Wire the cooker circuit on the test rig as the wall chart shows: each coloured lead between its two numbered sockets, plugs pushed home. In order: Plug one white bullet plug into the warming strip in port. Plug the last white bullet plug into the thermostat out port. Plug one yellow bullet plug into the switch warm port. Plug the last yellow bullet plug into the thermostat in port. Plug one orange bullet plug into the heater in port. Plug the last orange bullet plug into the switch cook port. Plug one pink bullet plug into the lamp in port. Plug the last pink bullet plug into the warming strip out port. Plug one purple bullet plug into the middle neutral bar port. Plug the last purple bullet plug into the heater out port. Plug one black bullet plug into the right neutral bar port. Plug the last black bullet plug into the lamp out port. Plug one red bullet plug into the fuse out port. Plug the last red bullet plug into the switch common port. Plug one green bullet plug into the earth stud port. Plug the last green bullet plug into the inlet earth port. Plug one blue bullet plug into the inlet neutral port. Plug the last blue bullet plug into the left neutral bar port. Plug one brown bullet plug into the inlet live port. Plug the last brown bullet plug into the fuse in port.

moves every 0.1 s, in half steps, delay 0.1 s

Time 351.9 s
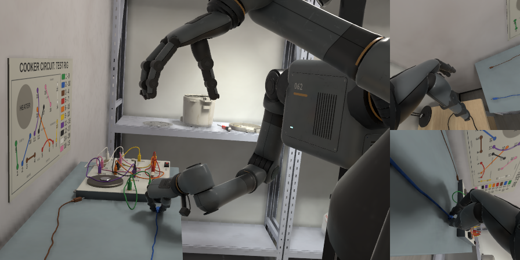C511 R484616542497579561404481520000t516536625i524558627m506544575r487540567e568587575 L498516421500600501594500535096t517513622i529394623m506393625r482393621e588512382

Rt504522491i498473487m500500497r500500497
Rm500500497r500500497
Rt507520492m500500497r500500497
Rm500500497r500500497
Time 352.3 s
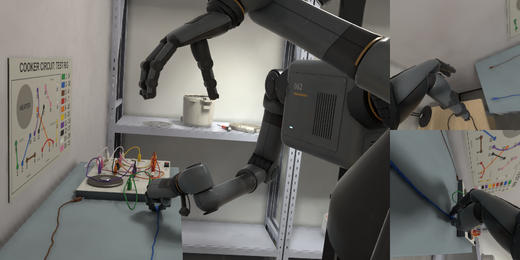C511 R484616542497579561404480520000t513540622i524557626m506544571r487540563e568587575 L498517421500600501594500535096t517513622i529394623m506393625r482393621e588512382

Rm500500497r500500497
hold
Rt508520492m500500497r500501497
hold
R502502502
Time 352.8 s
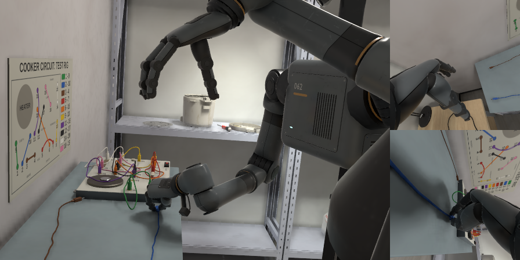C511 R484616542497579561404480520000t513539622i524557626m506544566r487541559e568587575 L498516421500600501594500535096t517513622i529394623m506393625r482393621e588512382

R502478502t509520492m500501498r500501499
R500448502496498501500
R497428506482494500500t508515495i498480491r500501499
R498420514466488499500t508512496i499482493
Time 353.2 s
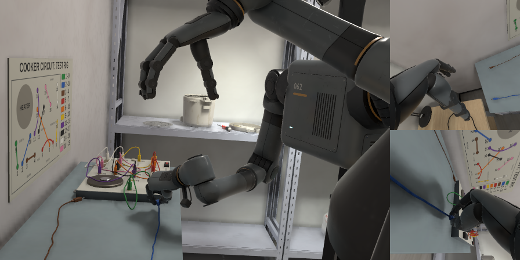C511 R484609542496581559404481520000t514539623i524557626m506545564r487542557e568587576 L498517421500600501594500535096t517513622i529394623m506393625r482393621e588512382

R497422525453484496500t508515495i498480491e529492532
R494430533447484493500t507518493i498478490e530492526
R490440542446486487500t506521492i498476489e521496509
R487448552447488481500t507523490i498474487
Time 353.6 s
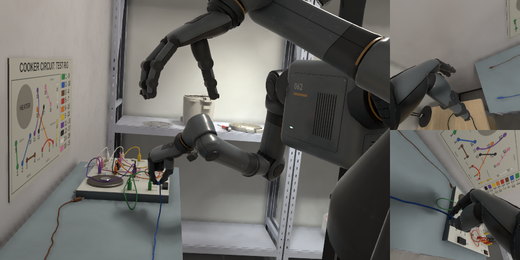C511 R483594547496596527401492514000t516537623i524556626m506545563r486543556e573586581 L498516421500600501594500535096t517513622i529394623m506393625r482393621e588512382

R483456567447488479500
R479466580449490479500
R476480592447490483500t507523491
R475494600446488489500
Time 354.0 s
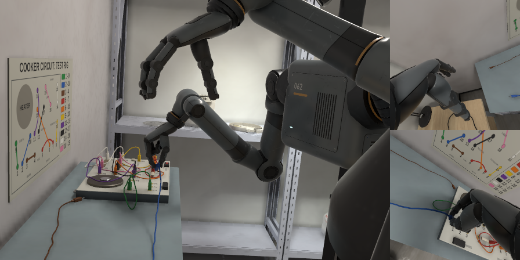C511 R479585561511599488401511504000t515537623i524556626m506545563r486543556e571586579 L498517420500600501594500535096t517513622i529394623m506393625r482393621e588512382

R479514596445488495500
R483532581443490498500
R486552558445490493500e487490524
R489564538452490490500e490488532
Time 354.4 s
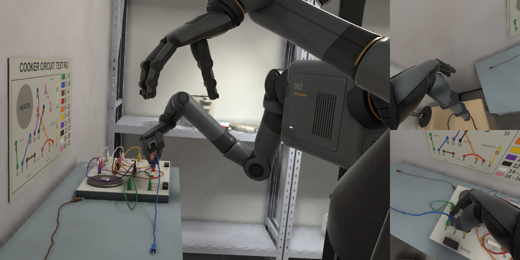C511 R475589578519585450402515489000t515537623i524556626m506545563r486543556e565586579 L498516421500600501594500535096t517513622i529394623m506393625r482393621e588512382

R495560521471494494500
R499546506
R502526500500500500500
R502510498t508520492i498477489
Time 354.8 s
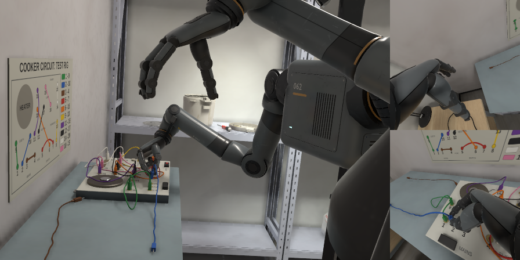C511 R474601581525573437403516481000t515537623i524556626m506545563r486543556e564584582 L498516421500600501594500535096t517513622i529394623m506393625r482393621e588512382

Rt508513496i499484493
Rt507511497i499487495
hold
hold
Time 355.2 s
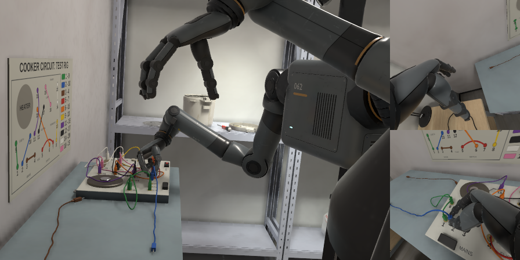C511 R474601581525574437403517482000t517536624i524556626m506545563r486543556e564585582 L498516421500600501594500535096t517513622i529394623m506393625r482393621e588512382

Rt504513496
hold
R500502500498500500500
R498506502496500503500
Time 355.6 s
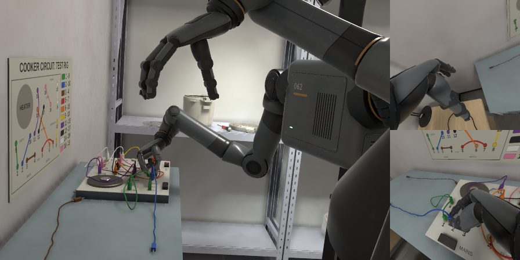C511 R474601581525574437403517482000t518535624i524556626m506545563r486543556e564585582 L498517421500600501594500535096t517513622i529394623m506393625r482393621e588512382

R499508504497500505500
R499510504
R500512502498500502500t503513496
R500510500
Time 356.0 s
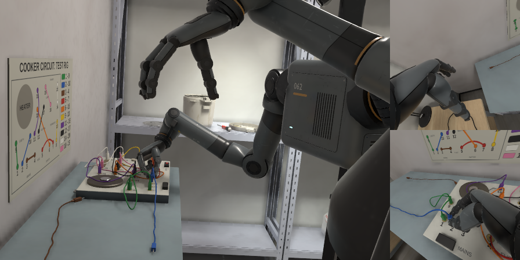C511 R474603582523573436403514481000t518535624i524556626m506545563r486543556e564585582 L498516421500600501594500535096t517513622i529394623m506393625r482393621e588512382

R500510500500500500500
hold
hold
hold
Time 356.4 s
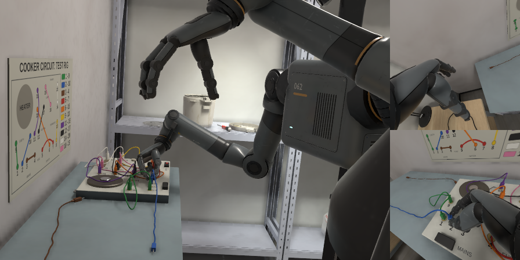C511 R474605582523573435403514481000t517536624i524556626m506545563r486543556e565585582 L498516421500600501594500535096t517513622i529394623m506393625r482393621e588512382

R500502502
R498504502
R499506504502500500500t502514495i499486494
R499506504t503517494i499484493
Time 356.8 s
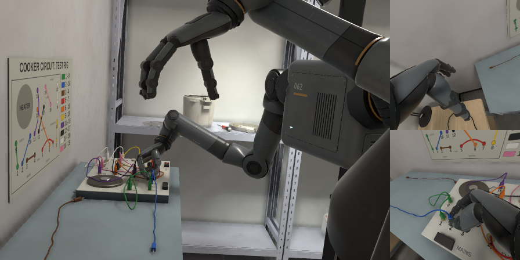C511 R473605582523573435403514481000t517536624i524556626m506545563r486543556e564585582 L498516421500600501594500535096t517513622i529394623m506393625r482393621e588512382

R498506502t503519493i499482492
R498508500t504521492i499480491
Rt504523491i498478490
Rt505525490i498476488
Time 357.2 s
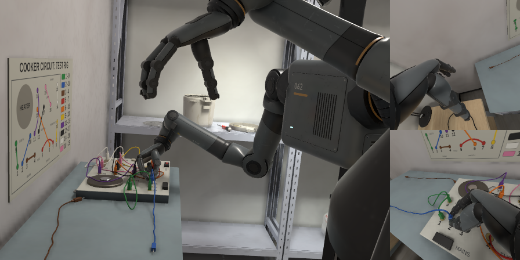C511 R473606583523573436403514481000t516536623i524556625m506545563r486543556e564585582 L498516421500600501594500535096t517513622i529394623m506393625r482393621e588512382

hold
Ri498476488
hold
Rt507527489i498473487
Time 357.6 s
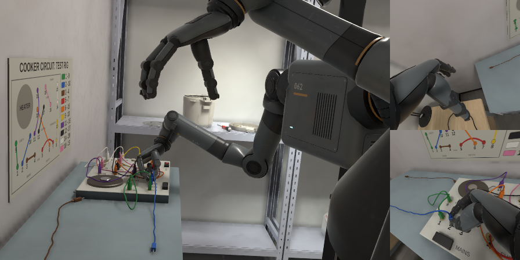C511 R473606583523573436403514481000t515537623i524556625m506545563r486543556e564585582 L498516421500600501594500535096t517513622i529394623m506393625r482393621e588512382

R500502498506500497500t507528487i498472485
R497500496510500497500t507529487
R497504496508500497500i498471484
R500508498
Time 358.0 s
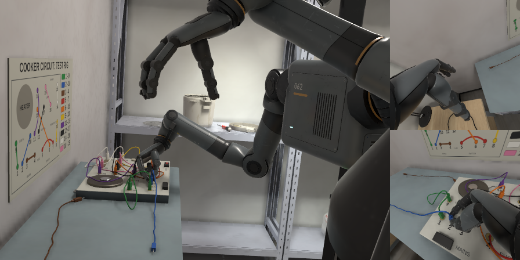C511 R473606582524576439403516482000t514537623i524555625m506545563r486543556e564584582 L498516421500600501594500535096t517513622i529394623m506393625r482393621e588512382

R500512498
R500516498
R500518498
R502522498
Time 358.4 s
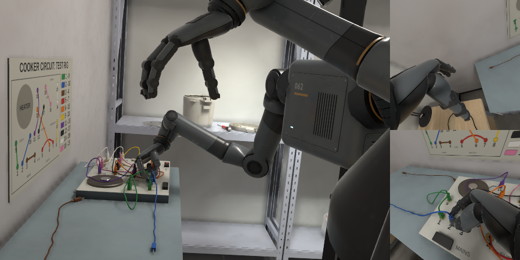C511 R473606582524576440403516482000t514537623i524555625m506545563r486543556e564584582 L498516421499600501594500535096t517513622i529394623m506393625r482393621e588512382

R501522496
R499522496
R502520498
R502520498t506528488
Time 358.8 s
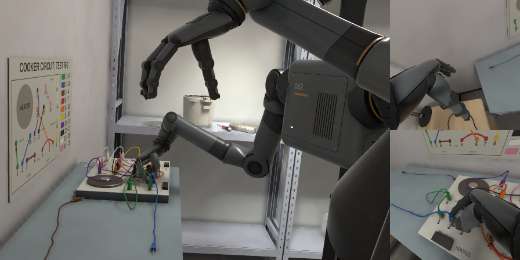C511 R473608582524576440403516482000t514537623i524555625m506545563r486543556e564585582 L498516421499600501594500535096t517513622i529394623m506393625r482393621e588512382

R502522498
R502520498
R502514498
R502510500
R502504500
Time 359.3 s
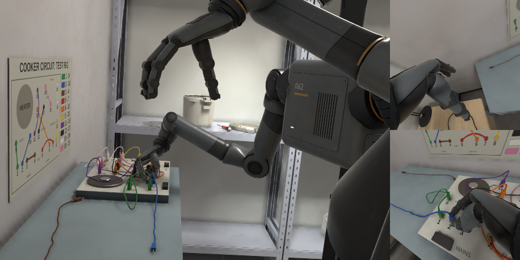C511 R473608582524576440403516482000t512537623i524555625m506545563r486543556e564585582 L498516420500600501594500535096t517513622i529394623m506393625r482393621e588512382

R502500500
R500500500
hold
hold
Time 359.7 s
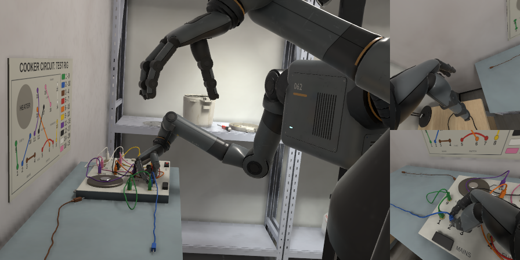C511 R473608582525576440403517482000t512538623i524554625m506545563r486543556e565585582 L498516421500600501594500535096t517513622i529394623m506393625r482393621e588512382

hold
Rt505514496i499485494
Rt501500500i500499500
Rt500499500i500501500
Rt500499500i500501500
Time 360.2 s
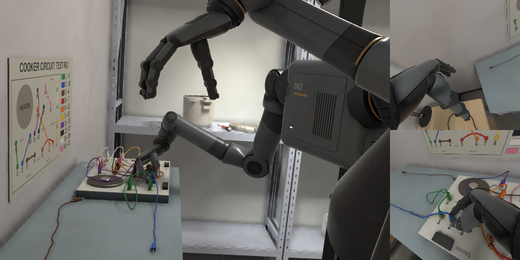C511 R473607582524576440403517482000t511536623i524556626m506545563r486543556e564585582 L498516421500600501594500535096t517513622i529394623m506393625r482393621e588512382

Rt500499499i500501499
Rt500498499i500502499
Rt503494500i501506499m500499504r500499504
Rt504494501i500507500m500500506r500499505
Rt504497501i500504500m500500506r500499505
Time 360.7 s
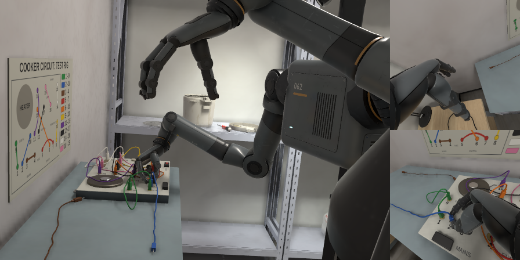C511 R473608582524576440403517482002t512533622i525559624m506544564r487542557e565585582 L498516421500600501594500535096t517513622i529394623m506393625r482393621e588512382

Rm500500506r500499506
Rt502501500i500499500m500500505r500499505
Rm500500504r500499504
R500486502t501500500
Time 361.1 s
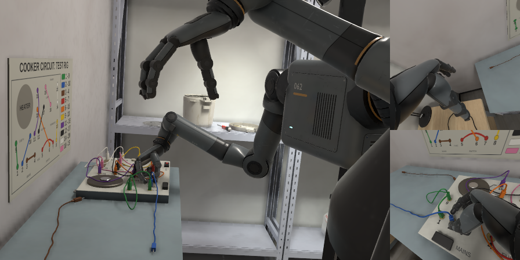C511 R473608582524576440403517482007t516530623i525563625m506544573r487540565e565585582 L498516421500600501594500535096t517513622i529394623m506393625r482393621e588512382

R498462502r500500501
R497444494503490504500
R497436478506474511500
R499442460507462519500e488484532
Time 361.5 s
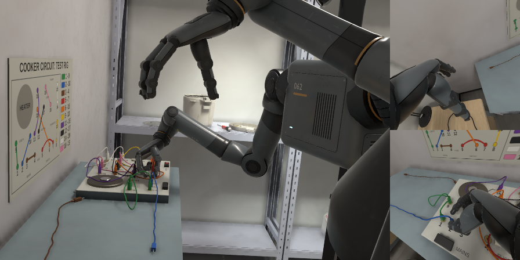C511 R473601582525577441403516480007t517530623i525563625m506544575r487540567e563584584 L498516421500600501594500535096t517513622i529394623m506393625r482393621e588512382

R503456445507454521500e492484529
R506472437505450524500e488490518
R507482430503448526500e493488523
R508490428503450526500e493488521
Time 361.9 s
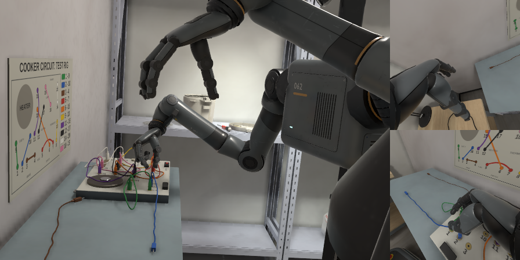C511 R473591571529584454414503450007t517530623i525563625m506544575r487540567e560581589 L498516421500600501594500535096t517513622i529394623m506393625r482393621e588512382

R508494428502450526500
R508496428500450526500
R511498430500450526500
R511500430500452526500
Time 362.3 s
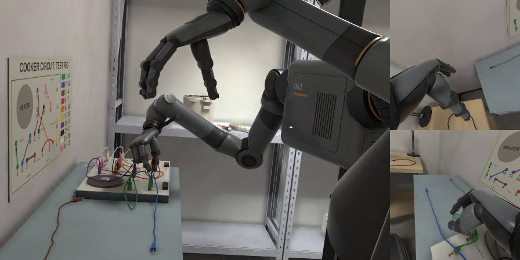C511 R475590556527590467440489421007t517530623i525563625m506544575r487540567e558580591 L498516421500600501594500535096t517513622i529394623m506393625r482393621e588512382

R511500430498452527500
R511502432496452527500
R511502432494452529500e479496497
R513504434494452527500e479490507
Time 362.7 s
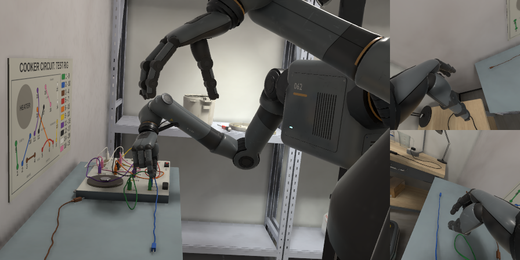C511 R478590541519595474475479405007t517530623i525563625m506544575r487540567e554580588 L498516421500600501594500535096t517513622i529394623m506393625r482393621e588512382

R513506436492452527500e476492499
R511508434490452528500
R513508434489452526500
R513508434487452526500
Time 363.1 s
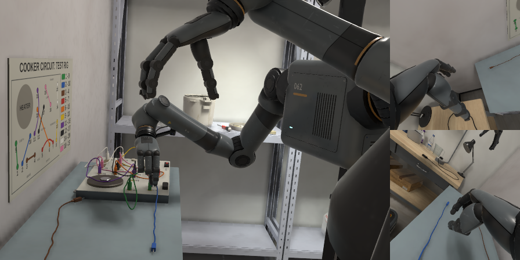C511 R480591527508596473516472405007t517530623i525563625m506544575r487540567e549578587 L498516421500600501594500535096t517513622i529394623m506393625r482393621e588512382

R511510436485452526500
R511512436485452526500
R513514434483454524500e469492482
R511516436483454524500e466486488
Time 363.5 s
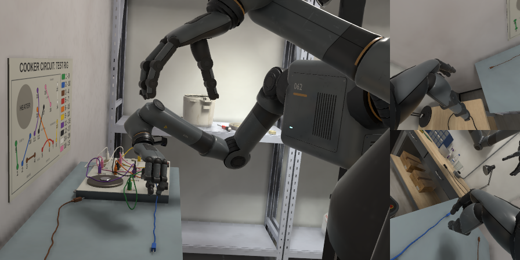C511 R483593512500594465554470421007t517530623i525563625m506544575r487540567e543578582 L498516421500600501594500535096t517513622i529394623m506393625r482393621e588512382

R510518438481454525500e467490478
R510522438479454523500
R512526438479454521500
R510532442477454521500
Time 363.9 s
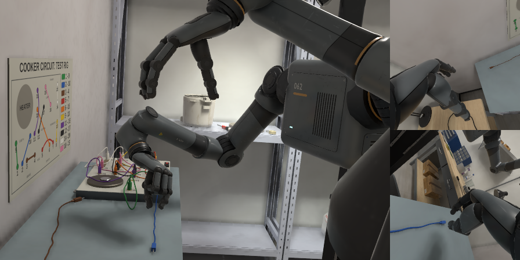C511 R485597498499587451582473450007t517530623i525563625m506544575r487540567e536577577 L498517421500600501594500535096t517513622i529394623m506393625r482393621e588512382

R507540447476456519500e468488470
R505546459482466515500e469484480
R500548474491482509500e484492484
R502538486497494505500
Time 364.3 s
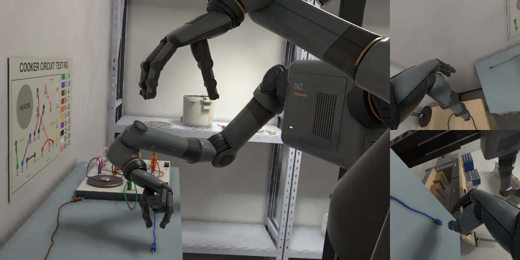C511 R487605486505579438596480482007t517530623i525563625m506544575r487540567e530574570 L498517420500600501594500535096t517513622i529394623m506393625r482393621e588512382

R501518494
hold
hold
hold
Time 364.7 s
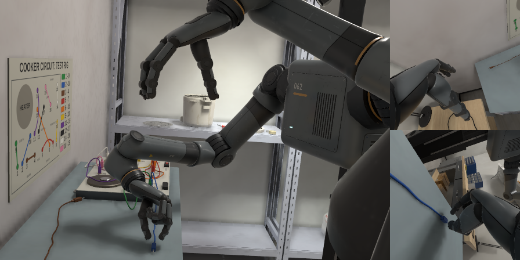C511 R487610484505578437597481485007t517530623i525563625m506544575r487540567e529574568 L498516421500600501594500535096t517513622i529394623m506393625r482393621e588512382

R500508500
R500518500
R500522500
R500520500
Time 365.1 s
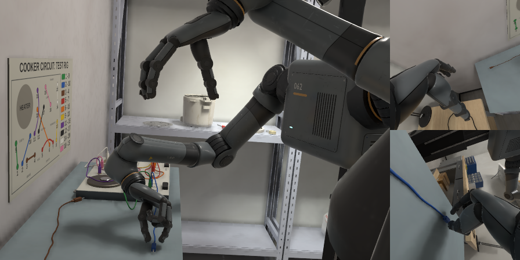C511 R487613484505578437597481485007t517530623i525563625m506544575r487540567e529575568 L498517421500600501594500535096t517513622i529394623m506393625r482393621e588512382

R500516500
R500512502
R500508502
hold
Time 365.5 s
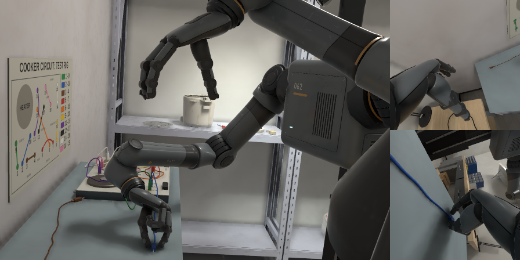C511 R487616484505578437597481485006t516531623i525563625m506544575r487540567e530575567 L498516421500600501594500535096t517513622i529394623m506393625r482393621e588512382

R500504500500500498500
Rt502499501
hold
Rt502501500i500498500
Rt501504500i499496500
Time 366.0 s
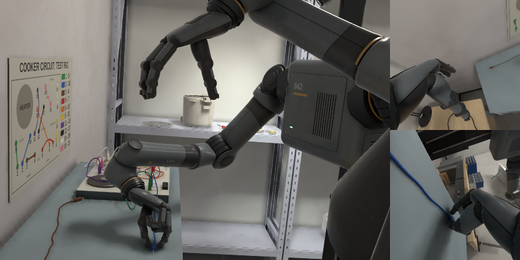C511 R487616484505577437597481485006t516531623i525563625m506544575r487540567e530575567 L498516421500600501594500535096t517513622i529394623m506393625r482393621e588512382

hold
Rt501504500i499496500
Rt501505500i499495500
hold
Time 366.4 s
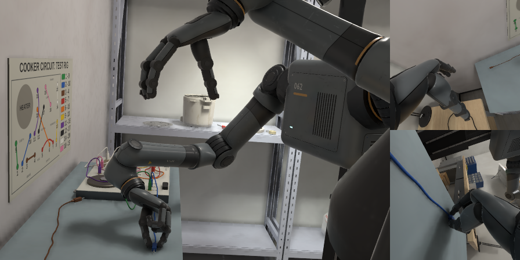C511 R488616484506577437597481485001t516534623i525559625m506544575r487540567e530575567 L498516421500600501594500535096t517513622i529394623m506393625r482393621e588512382

Rt501504499i500495498
Rt502512495i499487494m500499498r500500498
Rt503520492i498479490m500500497r500500497
Rt503521491i498478489m500500497r500500497
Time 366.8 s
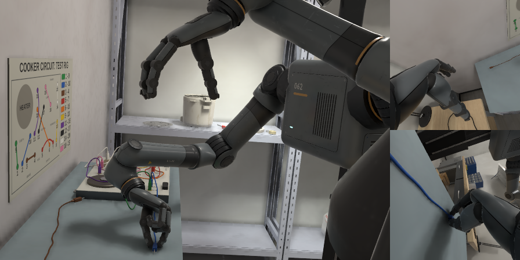C511 R488616484506577437597480485000t516537623i524558625m506544574r487540566e530575567 L498516421500600501594500535096t517513622i529394623m506393625r482393621e588512382

Ri498478489m500500497r500500497
Rt506519493i498478490m500500497r500500497
Rm500500497r500500497
Rt508518493m500500497r500500497
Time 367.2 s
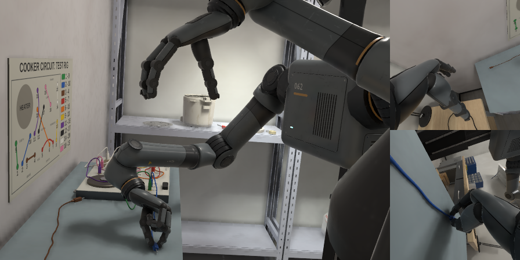C511 R488616484506577437597480485000t513539622i524557624m506544570r487540562e530575567 L498516421500600501594500535096t517513622i529394623m506393625r482393621e588512382

hold
Rm500500497r500501497
hold
R498500502m500500497
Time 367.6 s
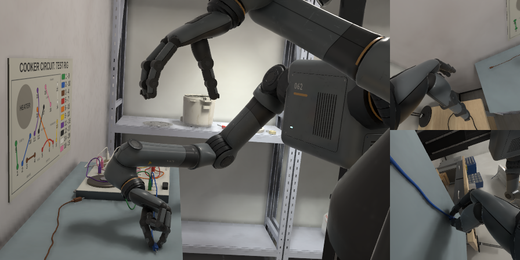C511 R488616484506577437597480485000t513539622i524557625m506544567r487541559e530575567 L498516421500600501594500535096t517513622i529394623m506393625r482393621e588512382

R499478506m500501498r500501499
R498452512500502500500t508516494i499481491
R494432529505510495500t507510497i499488495m500501499r500501499
R490426546511520492500t507507498i499490496r500501499
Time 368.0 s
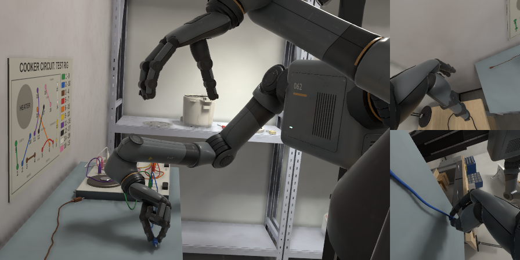C511 R487611485505577437597480484000t514538622i524557624m506545564r487542557e530575569 L498517420500600501594500535096t517513622i529394623m506393625r482393621e588512382

R488430558516532488500t506509498i499489496
R485438565520540483500t505513496i499487495
R481448571522544481500t504516494i499485493
R479458571521544479500t504518493i499483492
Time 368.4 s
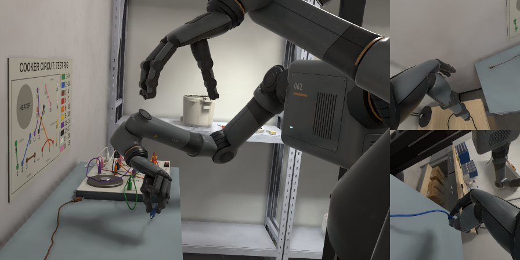C511 R484596497499584446589476461000t517536623i524557625m506545563r486543556e532573579 L498516421500600501594500535096t517513622i529394623m506393625r482393621e588512382

R479468571519546479500t504520492i498481491
R480474573517546479500t505522491i498479490
R480478575517546477500
R480482573517546477500
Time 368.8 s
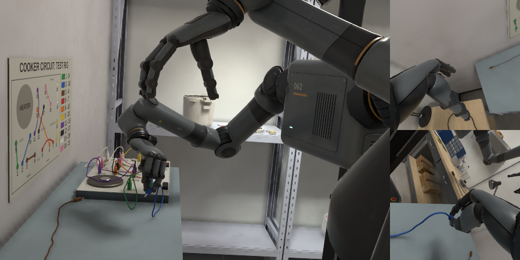C511 R479589514497592461566472430000t515537623i524556624m506545563r486543556e536571589 L498517421500600501594500535096t517513622i529394623m506393625r482393621e588512382

R478484574515546478500
R478488574513546476500
R478490574513546476500
R478492576513548476500t507518493i499481491
